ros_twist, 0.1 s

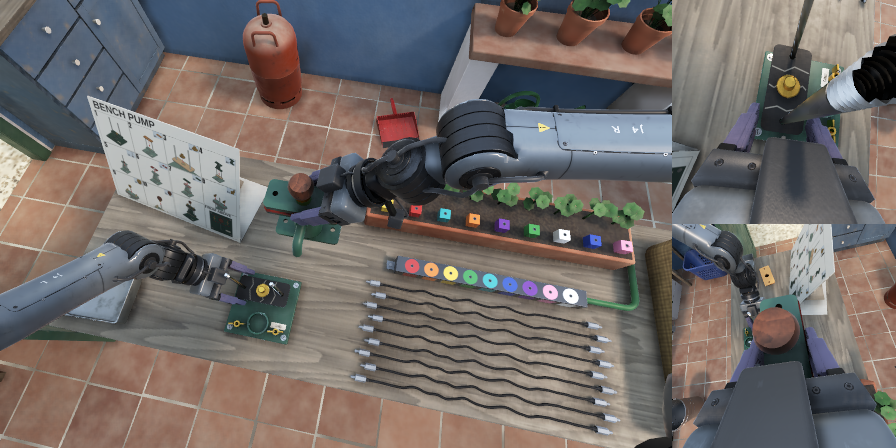R 456 -11 384, 29 67 -69, 92 -39 0, 60. L 406 188 66, -25 -58 -78, -92 40 0, 68. Base. Camera 214 -12 881, 35 -8 -93, -21 -98 0

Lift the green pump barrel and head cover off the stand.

right_twist: {linear: {x: 0.000, y: 0.000, z: 0.000}, angular: {x: 0.00, y: 0.00, z: 0.00}}
right_gripper: {position: 0.050}
left_twist: {linear: {x: 0.000, y: 0.004, z: -0.002}, angular: {x: 0.00, y: 0.00, z: 0.00}}
left_gripper: {position: 0.028}
cmd_vel: {linear: {x: 0.000, y: 0.000}, angular: {z: 0.00}}
